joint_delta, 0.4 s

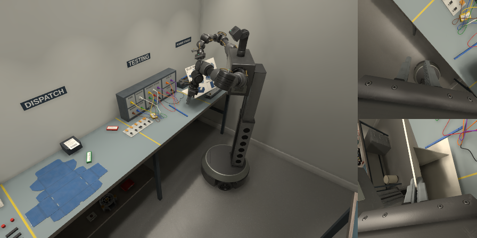R joints 117 76 -103 130 -56 34 118, 382 -280 409, 0 67 -74, 67 -55 -50, 3. L joints 141 61 -124 132 -78 10 160, 436 393 412, 28 1 -96, 4 -100 0, 30. Torso joints 916. Base. Camera 337 1662 1231, 10 -78 -61, -99 -13 0

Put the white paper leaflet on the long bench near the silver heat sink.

R481463487438490533421502 L498500499497501499498500 B500500500
